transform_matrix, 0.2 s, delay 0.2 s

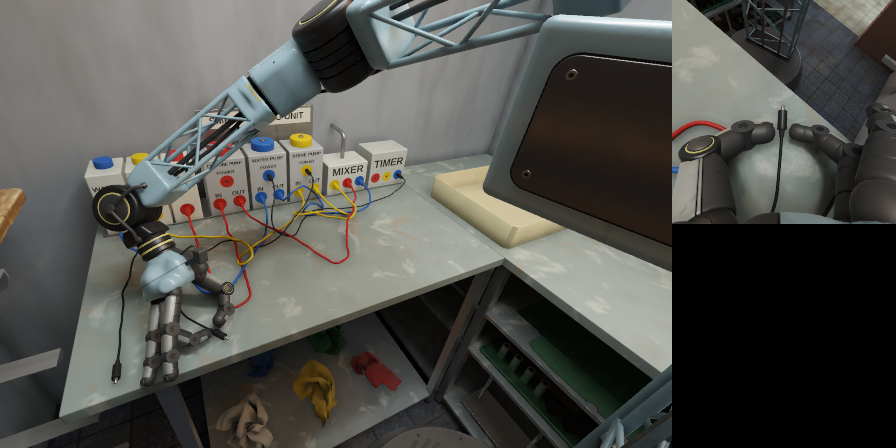R 532 285 809, -66 -15 -74, -37 92 15, 16, tips 0 -23 156, 30 111 168, 0 16 160, -30 118 163. Camera 119 391 1332, 59 -58 -56, -67 -74 7
matrix: -0.652 -0.372 -0.661 0.532 -0.371 0.917 -0.149 0.285 0.662 0.148 -0.735 0.809; gripper: 0.016; thumb: 0.000 -0.023 0.156; index: 0.030 0.111 0.168; middle: 0.000 0.016 0.160; ring: -0.030 0.118 0.163

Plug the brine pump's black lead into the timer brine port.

matrix: -0.666 -0.336 -0.667 0.530 -0.333 0.933 -0.138 0.283 0.668 0.130 -0.733 0.808; gripper: 0.021; thumb: 0.000 -0.027 0.158; ring: -0.030 0.119 0.161
